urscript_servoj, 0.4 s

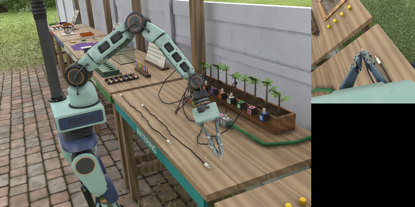R joints 27 51 -22 91 -22 20 -90, 434 -521 946, 1 -54 -84, -94 28 -19, 10. Torso joints 440. Base. Camera -160 -1485 1595, 32 87 -36, 92 -38 -9
servoj([0.4755, 0.8906, -0.3888, 1.5844, -0.3806, 0.3548, -1.5623])
rq_move(236)
set_torso([0.440])
set_base([0.000, 0.000, 0.0000])

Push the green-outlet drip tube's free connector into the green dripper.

servoj([0.5914, 0.7146, -0.1959, 1.6162, -0.2115, 0.4940, -1.5650])
rq_move(255)
